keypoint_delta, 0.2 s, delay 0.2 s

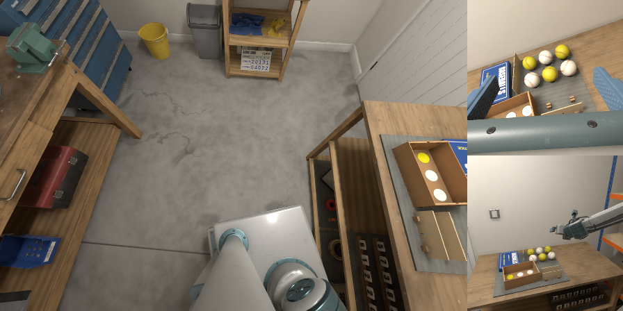R 617 305 -45, 91 41 -10, -20 21 -96, 110. Base. Head 78 69. Camera 724, 0 93 36, 100 0 0

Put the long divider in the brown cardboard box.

R500500501500500500500500500 B561506624 E500500
